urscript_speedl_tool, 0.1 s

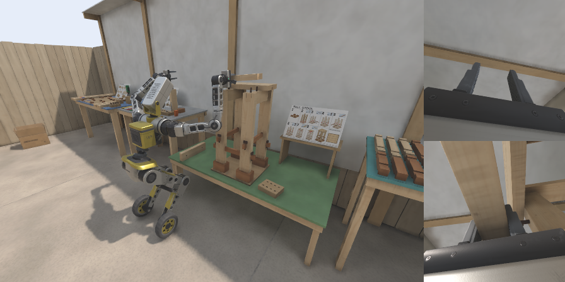R 155 72 1360, 59 -1 81, 7 100 -4, 38. L -378 61 1943, 74 -6 67, -5 -100 -3, 52. Base. Camera 870, -1 38 92, 100 1 0

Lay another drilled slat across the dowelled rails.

speedl(in_tool([0.050, 0.049, 0.026, -0.08, 0.20, 0.22]), a=5) # right
rq_move(191) # right
speedl(in_tool([0.000, 0.000, 0.000, 0.00, 0.00, 0.00]), a=5) # left
rq_move(135) # left
set_base([0.000, 0.000, 0.00])
